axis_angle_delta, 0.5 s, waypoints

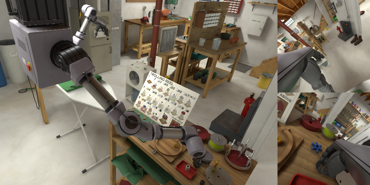R 449 -697 11, 1 3 -100, 99 -17 1, 18, tips 14 29 125, 22 60 126, 5 64 126, -12 42 56, -28 40 51. L 593 425 416, 0 0 -100, -100 0 0, 96, tips 15 12 123, 26 -105 124, 5 -106 125, -16 -106 122, -40 -102 103. Base. Camera -266 -915 805, 61 60 -51, 73 -68 7

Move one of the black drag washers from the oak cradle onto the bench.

right position: 0.0 0.0 -0.2; rotation: -0.96 0.26 -0.10 0.1; gripper: 2.4; thumb: 0.0 -0.1 0.0; index: 0.1 0.7 -0.1; middle: 0.0 0.2 -0.1; ring: 0.0 -0.2 0.9; little: 0.0 -0.2 0.9
left position: 0.0 0.0 0.0
base: 0.0 0.0 0.0
